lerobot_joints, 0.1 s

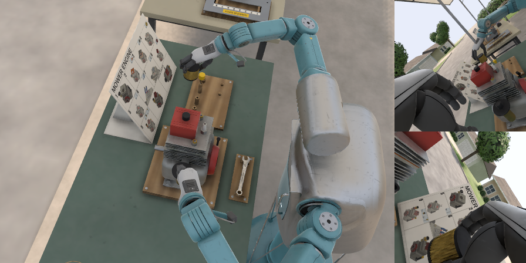R joints 119 85 -90 123 75 -52 9, 539 -348 1000, 36 -12 -92, 82 51 26, 47, tips 15 14 125, 21 76 126, 4 76 125. L joints 116 67 -67 105 128 -69 -23, 479 211 1128, 12 -32 -94, -35 87 -34, 41, tips 15 -19 125, 21 -74 126, 4 -74 125. Torso joints 187. Base. Camera 459 779 2169, 1 -59 -81, -99 -14 9
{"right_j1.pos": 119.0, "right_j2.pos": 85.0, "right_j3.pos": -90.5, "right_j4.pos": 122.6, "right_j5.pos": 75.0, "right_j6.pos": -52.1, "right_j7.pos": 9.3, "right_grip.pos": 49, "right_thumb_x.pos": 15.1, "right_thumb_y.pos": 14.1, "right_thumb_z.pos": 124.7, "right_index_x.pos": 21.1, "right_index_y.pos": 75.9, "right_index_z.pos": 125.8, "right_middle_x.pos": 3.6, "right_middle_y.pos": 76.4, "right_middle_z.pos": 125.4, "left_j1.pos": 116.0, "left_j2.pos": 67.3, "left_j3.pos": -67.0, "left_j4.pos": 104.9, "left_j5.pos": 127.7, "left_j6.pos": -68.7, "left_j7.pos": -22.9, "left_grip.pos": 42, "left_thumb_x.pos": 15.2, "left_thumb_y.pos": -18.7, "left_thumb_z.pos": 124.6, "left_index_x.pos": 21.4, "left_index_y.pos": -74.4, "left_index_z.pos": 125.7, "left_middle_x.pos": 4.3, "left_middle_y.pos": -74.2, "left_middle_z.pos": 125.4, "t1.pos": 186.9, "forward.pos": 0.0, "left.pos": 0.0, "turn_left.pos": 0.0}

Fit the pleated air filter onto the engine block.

{"right_j1.pos": 124.0, "right_j2.pos": 75.4, "right_j3.pos": -91.6, "right_j4.pos": 123.5, "right_j5.pos": 71.5, "right_j6.pos": -57.5, "right_j7.pos": 20.7, "right_grip.pos": 33, "right_thumb_x.pos": 15.5, "right_thumb_y.pos": 31.8, "right_thumb_z.pos": 122.4, "right_index_x.pos": 20.6, "right_index_y.pos": 65.0, "right_index_z.pos": 123.9, "right_middle_x.pos": 4.0, "right_middle_y.pos": 70.7, "right_middle_z.pos": 124.2, "left_j1.pos": 115.7, "left_j2.pos": 67.4, "left_j3.pos": -67.1, "left_j4.pos": 105.0, "left_j5.pos": 127.8, "left_j6.pos": -68.5, "left_j7.pos": -23.1, "left_grip.pos": 42, "left_thumb_x.pos": 15.0, "left_thumb_y.pos": -18.4, "left_thumb_z.pos": 124.5, "left_index_x.pos": 21.4, "left_index_y.pos": -75.1, "left_index_z.pos": 125.6, "left_middle_x.pos": 4.3, "left_middle_y.pos": -74.1, "left_middle_z.pos": 125.4, "t1.pos": 188.5, "forward.pos": 0.0, "left.pos": 0.0, "turn_left.pos": 0.0}
